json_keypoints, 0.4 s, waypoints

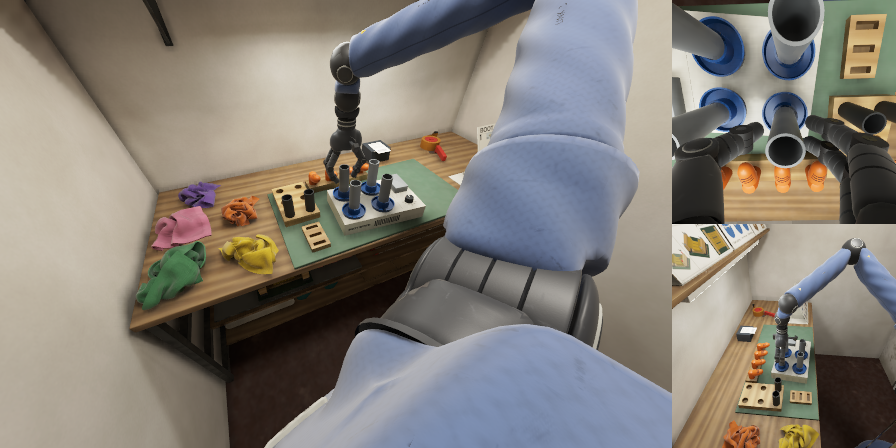R 603 -622 169, 1 0 -100, 46 89 0, 53, tips 0 -38 176, 15 37 178, -15 37 178. Base. Head -46 44. Camera 112 -68 629, 50 -51 -70, -72 -70 0
{"arm": {"points": [601.3, -621.7, 289.1, 586.1, -654.4, 169.0, 619.7, -589.9, 169.2], "thumb": [0.0, -38.2, 176.4], "index": [15.2, 37.1, 178.1], "middle": [-15.2, 36.9, 177.9]}, "base": [0.0, 0.0, 0.000], "head": [-0.802, 0.766]}

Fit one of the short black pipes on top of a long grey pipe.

{"arm": {"points": [616.5, -594.2, 359.1, 600.8, -626.4, 238.9, 634.3, -561.9, 239.3], "thumb": [0.0, -37.2, 176.4], "index": [15.2, 37.5, 178.1], "middle": [-15.2, 37.1, 177.8]}, "base": [0.0, 0.0, 0.001]}
